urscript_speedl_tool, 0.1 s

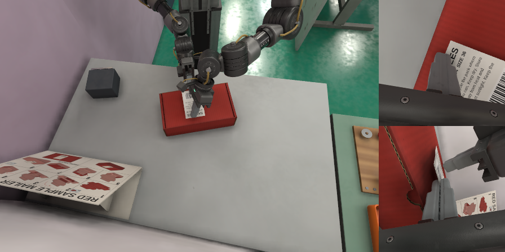R -32 696 454, 14 16 -98, 2 -99 -15, 0. L -23 695 351, -27 87 -40, -30 32 90, 0. Base. Camera 798, -5 92 40, 100 6 0

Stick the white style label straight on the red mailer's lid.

speedl(in_tool([0.000, 0.000, 0.000, 0.00, 0.00, 0.00]), a=5) # right
rq_move(255) # right
speedl(in_tool([-0.005, 0.003, 0.019, 0.00, 0.00, 0.00]), a=5) # left
rq_move(255) # left
set_base([0.000, 0.000, 0.00])
